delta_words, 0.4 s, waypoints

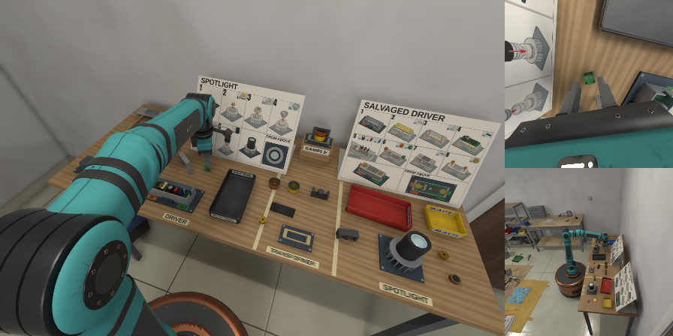R -154 616 625, 0 100 0, 14 0 -99, 32. Base. Camera 674, 2 73 69, 100 -2 0

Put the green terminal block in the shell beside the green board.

R right 1 down 38 tipaway 0 B500500500
